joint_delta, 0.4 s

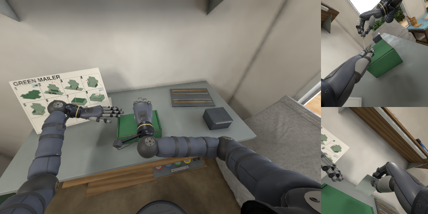R joints 44 17 -77 116 -42 -85 75, 538 27 1026, 81 4 -58, 58 3 82, 0, tips 16 47 122, 21 58 125, 4 61 124, -13 58 121, -28 58 109. L joints 36 23 -4 71 -97 99 104, 560 212 911, 2 -38 -93, -5 93 -38, 30, tips 55 -104 74, 27 -143 97, 5 -154 102, -18 -145 97, -40 -121 88. Torso joints 712. Base. Camera 131 -13 1426, 70 -11 -71, -16 -99 0

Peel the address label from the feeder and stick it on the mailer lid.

R460509459473440507554500t501507497i499494498m500499499r500500500l500500500 L488460485536461478535500t501500500i500500500m500500500r500500500l499498497
